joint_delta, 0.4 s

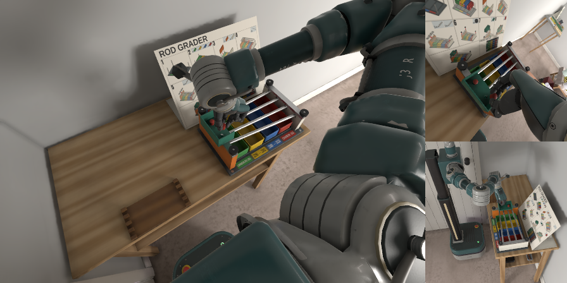R joints 117 63 -127 138 -107 94 -37, 373 -240 183, -6 17 -98, 34 -92 -18, 8, tips 15 35 124, 24 57 125, 6 57 125, -11 43 56, -22 42 51. Torso joints 702. Base. Head -32 59. Camera 110 -41 628, 44 -27 -85, -53 -85 0

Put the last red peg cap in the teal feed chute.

R415501519492438491519492t501510497i499496499m500493497r500500500l500500500 T501 B500500500
